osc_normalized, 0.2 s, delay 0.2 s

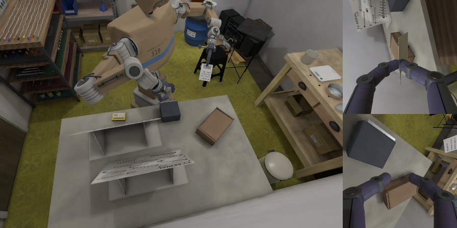R 336 -263 251, 20 52 -83, 19 81 55, 27, tips 0 -22 146, 0 22 146. L 380 140 190, 33 -85 -41, -11 40 -91, 0, tips 0 5 145, 0 -6 146. Base. Camera 620 -751 973, -25 46 -85, 83 55 6

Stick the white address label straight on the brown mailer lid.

[-0.005, 0.002, 0.002, 0.000, 0.000, 0.000, 0.56, 0.000, 0.000, 0.000, 0.000, 0.000, 0.000, -0.005, 0.002, 0.002, 0.000, 0.000, 0.000, 0.99, 0.000, 0.000, 0.000, 0.000, 0.000, 0.000, 0.265, 0.137, -0.102]
